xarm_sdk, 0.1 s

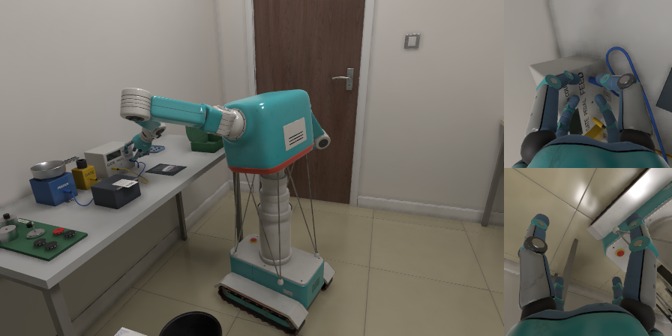R 177 -273 489, 0 0 -100, 0 100 0, 126, tips 0 -73 123, 72 0 123, 0 72 123, -72 0 123. L 512 374 832, 73 9 -67, -39 -75 -53, 40, tips 0 25 123, 24 0 123, 0 -29 125, -24 0 123. Base. Camera -729 1184 1277, 55 -76 -36, -82 -57 -4
right.set_servo_cartesian([177.3, -273.2, 489.0, -180.0, -0.1, 180.0])
right.set_gripper_position(850)
right.move_thumb(0.0, -72.6, 123.2)
right.move_index(72.4, 0.0, 123.3)
right.move_middle(0.0, 72.4, 123.3)
right.move_ring(-72.4, 0.0, 123.3)
left.set_servo_cartesian([511.8, 374.1, 832.4, -141.9, -31.0, -49.3])
left.set_gripper_position(270)
left.move_thumb(0.0, 24.6, 122.9)
left.move_index(23.9, 0.0, 123.2)
left.move_middle(0.0, -28.8, 124.7)
left.move_ring(-24.1, 0.0, 122.8)
base.move(0.0, 0.0, 0.0)

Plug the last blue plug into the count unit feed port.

right.set_servo_cartesian([177.2, -273.1, 489.0, -180.0, -0.1, 180.0])
right.move_index(72.3, 0.0, 123.3)
right.move_ring(-72.3, 0.0, 123.3)
left.set_servo_cartesian([497.7, 366.6, 864.0, -142.0, -31.0, -53.8])
left.set_gripper_position(265)
left.move_index(23.8, 0.0, 122.9)
left.move_middle(0.0, -25.8, 123.6)
left.move_ring(-24.2, 0.0, 122.7)
